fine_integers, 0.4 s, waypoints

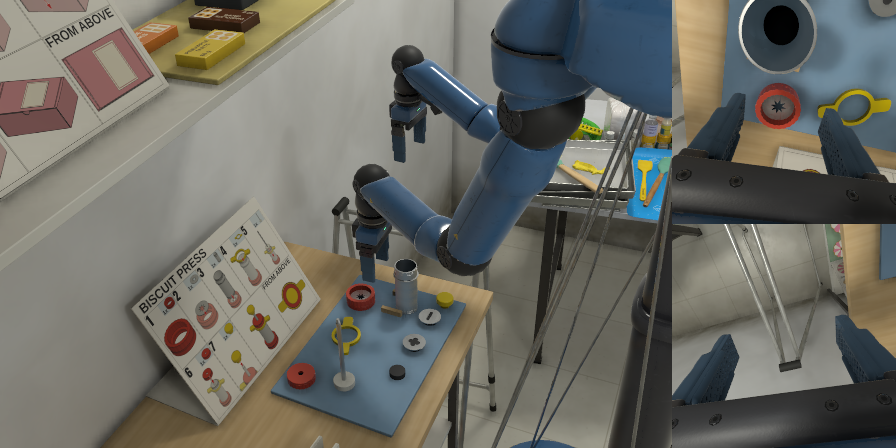R 560 -306 270, 0 0 -100, 0 100 0, 94. L 495 -9 131, 1 0 -100, -14 99 0, 72. Base. Camera -199 1106 1165, 48 -67 -57, -84 -53 -8
55956,-30610,26951,-2,-31408,-4,9400,49483,-947,13097,-2242,31244,-9,7160,0,0,0

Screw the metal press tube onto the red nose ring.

55997,-30622,26929,-2,-31413,1,9400,43831,-3226,17185,-12337,28923,23,7160,9,-1,0
